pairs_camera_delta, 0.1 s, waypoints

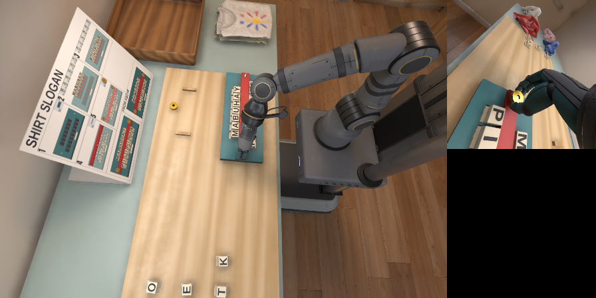R 62 6 735, -6 37 93, -39 84 -36, 21, tips 12 22 104, 20 56 105, 6 56 105. Base. Camera 739, 7 -37 -93

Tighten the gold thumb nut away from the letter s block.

position x=+1 y=-1 z=+1 rotation rx=-1.1 ry=+7.1 rz=+17.8 grip=-14 thumb thumb_x=+1 thumb_y=+7 thumb_z=-2 index index_x=+1 index_y=-2 index_z=+0 middle middle_x=+0 middle_y=-5 middle_z=-1 | base forward=+0 left=-1 turn_left=+0.0
